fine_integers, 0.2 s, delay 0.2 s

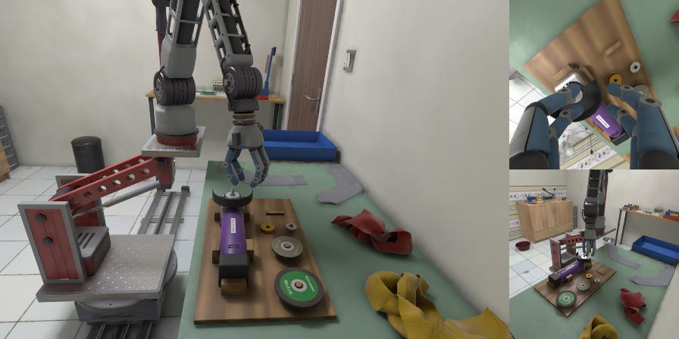R 528 -422 140, 9 -14 -99, 82 -55 15, 38, tips 19 -27 147, 18 27 147, -18 26 147, -18 -26 147. Camera 464 -1089 469, 11 91 -41, 99 -9 6
52846,-42158,13954,26263,13925,191,3821,1871,-2741,14665,1842,2680,14655,-1842,2622,14689,-1842,-2598,14655

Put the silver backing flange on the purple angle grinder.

57642,-44669,13706,27862,3911,2267,4111,1871,-2807,14688,1842,2818,14680,-1842,2865,14697,-1842,-2876,14688
